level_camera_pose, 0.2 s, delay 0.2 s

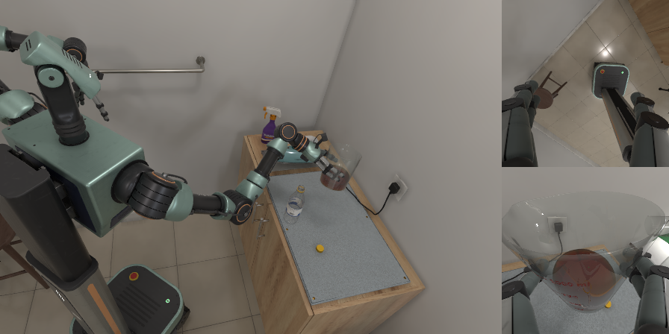R 407 734 785, 88 40 -24, -16 -22 -96, 104, tips 0 -62 146, 12 60 147, -12 58 147. L -534 725 981, 0 100 0, 86 0 -51, 126, tips 0 75 145, 12 -74 147, -12 -74 147. Camera 1055, 8 70 71, 99 -12 0
R602684446588540476484478404104t500500500i500500500m500500500 L366681495500600500586500449126t500500500i500500500m500500500

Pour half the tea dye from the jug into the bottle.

R587688427587542475495457410090t500536499i500471500m500475500
